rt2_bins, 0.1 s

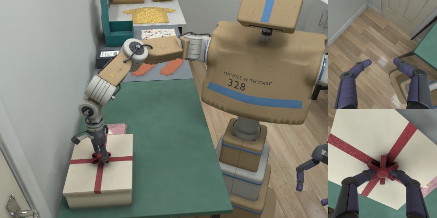R 499 -455 922, 2 -1 -100, -53 -85 0, 28, tips 0 -22 144, 0 23 145. L 445 239 1010, 48 -16 -86, -35 -94 -1, 52, tips 0 34 146, 0 -34 146. Base. Camera 1069 62 1694, -73 -33 -60, -40 91 -1

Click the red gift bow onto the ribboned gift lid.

0 128 128 129 128 128 128 228 128 128 128 128 128 128 128 128 128 128 128 128 149 128 128 128 128 128 128 128 128 128
